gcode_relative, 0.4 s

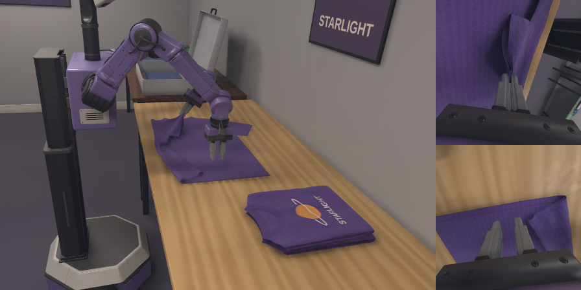R 481 -400 903, 0 0 -100, -100 0 0, 25. L 448 98 892, -57 0 -82, -82 1 57, 3. Base. Camera 117 -1516 1494, 28 86 -42, 96 -28 6

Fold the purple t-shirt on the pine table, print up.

T2 G91 G1 X23.5 Y0.0 Z-26.8 A0.3 B2.6 C0.0 S3.3
